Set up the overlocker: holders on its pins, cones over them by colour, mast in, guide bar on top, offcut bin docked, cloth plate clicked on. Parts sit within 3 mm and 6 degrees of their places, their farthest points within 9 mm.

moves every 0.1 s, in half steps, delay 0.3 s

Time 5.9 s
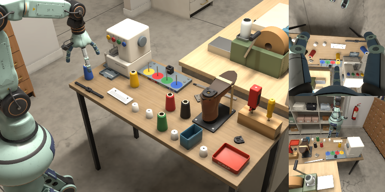C539 R418716587500600501465499594142t500418647i571541647m429541647e358628530

hold
B503499504
B512497516
B524495531
B535494546
B544492558
B550491567
B552491570
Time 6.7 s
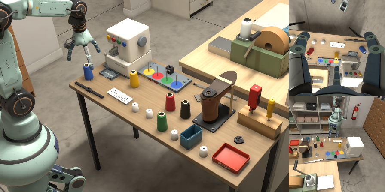C539 R420716591500600501459499591142t500418647i571541647m429541647e363628531

B553491571
B551492567
B545493559
B536493549
B526495536
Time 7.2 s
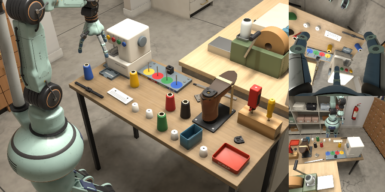C539 R431716616500600501435499576142t500418647i571541647m429541647e393628542

B515497522
hold
hold
hold
hold
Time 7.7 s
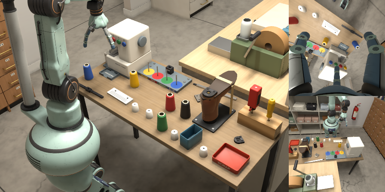C539 R432716627499600500427499568142t500418647i571541647m429541647e404628550

hold
hold
hold
hold
R499510498e500508500
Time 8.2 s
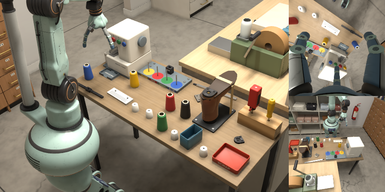C539 R432716627500600501427499568142t500418647i571541647m429541647e403628549

R499526498e500526500
R497542499e502542499
R497546499500500500500e503548501
R500544500e502546499
R504540503e501544497
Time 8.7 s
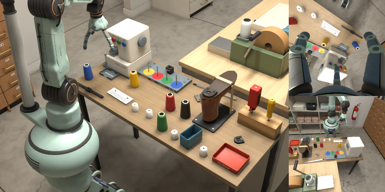C539 R432722627499600500427499568142t500418647i571541647m429541647e404633549

R504534503e500544496
R500520500e499536494
hold
R501500502
R502502504500500500500
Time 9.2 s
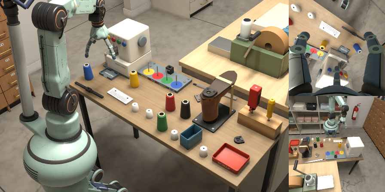C539 R432731627499600500427499568142t500418647i571541647m429541647e404645549

hold
R499500498
R504506495t500511500i491495500m509495500
R512518489500502500500t500512500i490494500m510494500
R523534479501506502500t500511500i491495500m509495500
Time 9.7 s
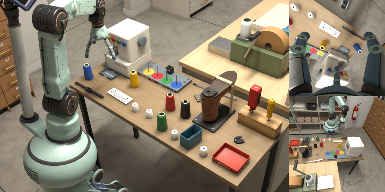C539 R432731627499600501427499568142t500418647i571541647m429541647e404645549

R535550471504508503500t500507499i491495499m509495499
R543562465504508503500t500506500i491495500m509495500
R547568460501510502500t500505500i491495500m509495500
R550572457501510502500t500506500i490494500m510494500
R550572457503510501500t500507500i490494500m510494500
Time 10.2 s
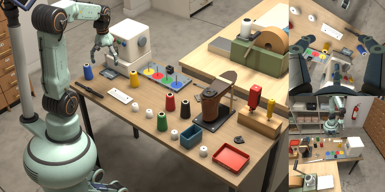C539 R438740622498600502430497571116t500433647i557533647m443533647e403645549

R550574457503510501500t500508500i492495500m508495500
R548572457503512501500t500508500i496498500m504498500
R548572457502512504500t500508500i498499500m502499500
R548570457502510504500t500499500i495497499m505497499
R549572459501510502500t500514498i476486494m524486494
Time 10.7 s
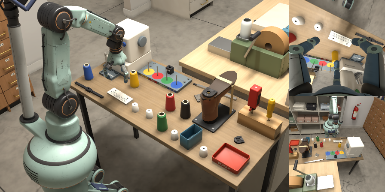C539 R451760611496600505437494577089t500444647i544525647m456525647e407646555

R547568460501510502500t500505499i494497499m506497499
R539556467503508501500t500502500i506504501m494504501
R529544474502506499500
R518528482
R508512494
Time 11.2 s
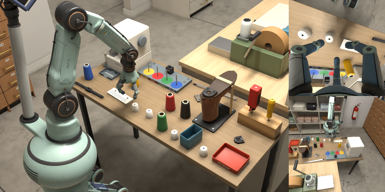C539 R465780599493599508446489583067t500454646i534520645m466520645e423652564

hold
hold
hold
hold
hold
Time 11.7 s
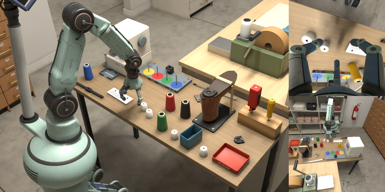C539 R468784597493599508447490584080t500452647i541524647m459524647e426654566

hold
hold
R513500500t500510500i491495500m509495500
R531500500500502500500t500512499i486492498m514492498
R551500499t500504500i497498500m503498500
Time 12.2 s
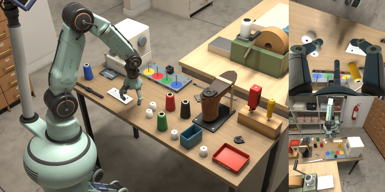C539 R468784597494599508447490584080t500452647i541524647m459524647e426654566

R564500498499500503500t500506499i494496499m506496499
R572500499t500521494i477486491m523486491
R572502499t500501500i499499500m501499500
R558502499i506504502m494504502
R540500500t500489503
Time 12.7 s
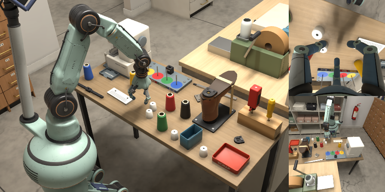C539 R480783597492599508447489584057t500463646i531518646m469518646e432656567

R518500500
R504500498
hold
R500500500
hold
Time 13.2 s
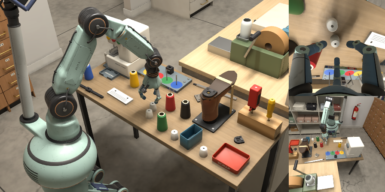C539 R491783597492599508447489584059t500462646i532519646m468519646e439661568

hold
R500500500500502500500
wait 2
R501514502t500505500i496497500m504497500
R502532504500498500500
R502548504t500505500
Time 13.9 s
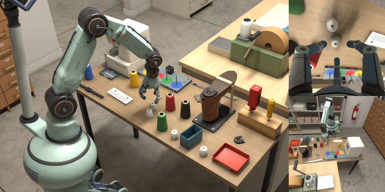C539 R491783597493599508448489585059t500462646i532519646m468519646e439661568

R501556502t500505500i496498500m504498500
R500552500t500505500i496498500m504498500
R500538500t500505500i496498500m504498500
R500520500t500505500i496498500m504498500
R500506500t500505500i496498500m504498500
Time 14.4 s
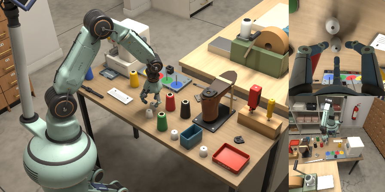C539 R491793598492599508447489584049t500468646i528516646m472516646e445665571

Rt500505500i496498500m504498500
Rt500505500i496498500m504498500
Rt500505500i496498500m504498500
Rt500501500i499499500m501499500
Rt500505497i492495496m508495496
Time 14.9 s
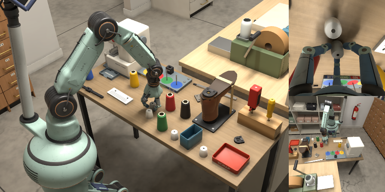C539 R491798598492599508447490584033t500477647i522513646m478513647e448668572

Rt500511494i485491492m515490492
Rt500515493i481489490m519488490
Ri482490491
R500498500
R499482507m518490491
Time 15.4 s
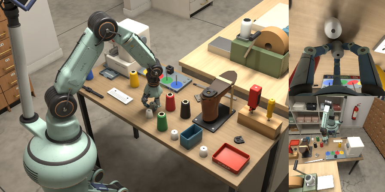C539 R491798598492599508447490584029t500479646i520511646m480512646e448668572

R500466518
R498460544
R495460570
R495464588499500498500
R495468595
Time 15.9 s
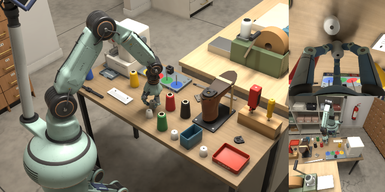C539 R491793600492599508447490584029t500479646i520511646m480512646e444666573

R494472598
R495472599503500501500
R495470599
R495470599
R494470598
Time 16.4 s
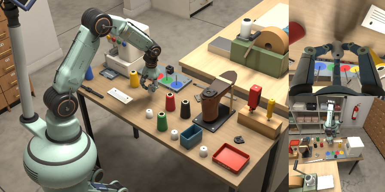C539 R490785622493600507447491584029t500479646i520511646m480512646e441667579

R492468598
R494470598502500499500
R494474598
R495484595m517489491
R495492590
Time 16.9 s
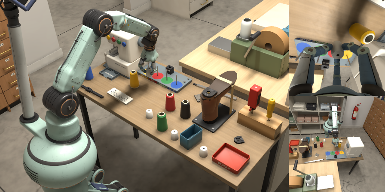C539 R488775652493599507447490584029t500479646i520511646m480512646e440675592

R495504570
R498510548
R498508526
hold
hold
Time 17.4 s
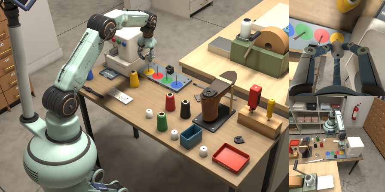C539 R486773674493599507447490584029t500479646i520511646m480512646e442687604

hold
hold
hold
hold
R502502499496500497500
R502508499495500496500
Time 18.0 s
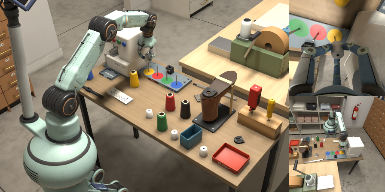C539 R486773676493599508447489584029t500479646i520511646m480512646e442688604

R500518500496500497500
R500528500
R500540500
R500552500
R499556498
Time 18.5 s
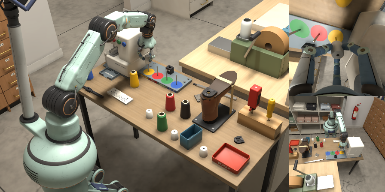C539 R486776676495600506447493584029t500479646i520511646m480512646e442689605

R499554498
R500544500
R500530500
R500514500
hold
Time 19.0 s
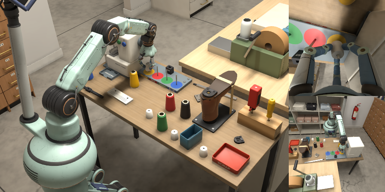C539 R486790676495600505447493584029t500479646i519511646m480512646e443694607

hold
R500500500
Rt500511495i487493494m514491493
R500502500t500504498i495498498m505497498
Rt500499500i501500500m499501500
Rt500497500i503502500m497502500
R500496500t500495500i504502500m496502500
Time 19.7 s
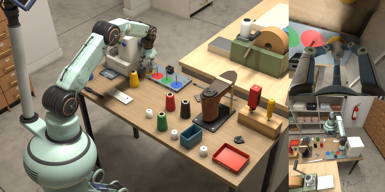C539 R486793676495600506447493584029t500479646i520511646m480512646e444696608

R500478500t500484500i513507500m487507500
R501456497t500486500i511506500m490506500
R501436479t500491500m493504500
R501426459500504500500i503502500
R500434430497506499500
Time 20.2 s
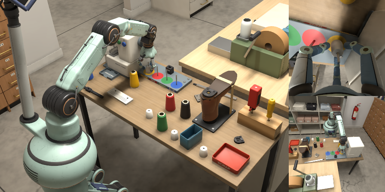C539 R486790676495600506447493584050t500467646i528516646m471517646e444695608

R500458408497508499500
R501482396497508499500
R500496390496508500500
R499506388496508500500
R498510391497508499500
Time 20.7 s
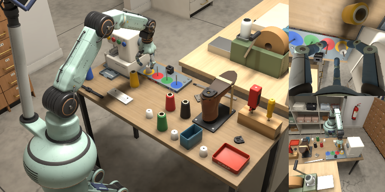C539 R486775659496600505451494587060t500462646i533519646m467519646e440678597

R499512393497510499500
R499512393496508500500
R500512390496508500500
R501512392496508497500
R499510393496508497500
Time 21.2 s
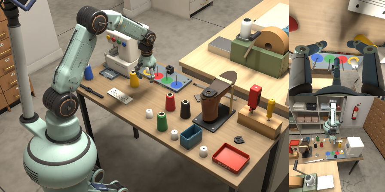C539 R486778626497600503459496591060t500462646i533519646m467519646e436663579

R499510393496510500500
R500512394496510500500
R500512403497508499500
R497508420497506499500
R498506443497504499500
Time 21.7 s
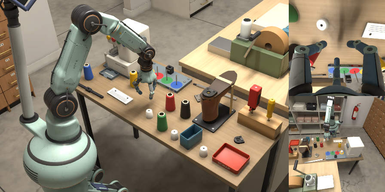C539 R486780599499600501466498594060t500462646i533519646m467519646e433658570

R499504471
hold
R500500500
hold
hold
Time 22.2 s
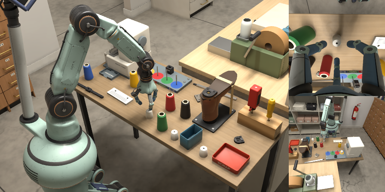C539 R486782584500600500470499595060t500462646i533519646m467519646e432656564

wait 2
R503516501t500504500i497498500m504498500
R503534501499500498500
R503552501t500504500m504498500
R500560500t500504500i497498500m504498500
R500554500t500504500i497498500m504498500
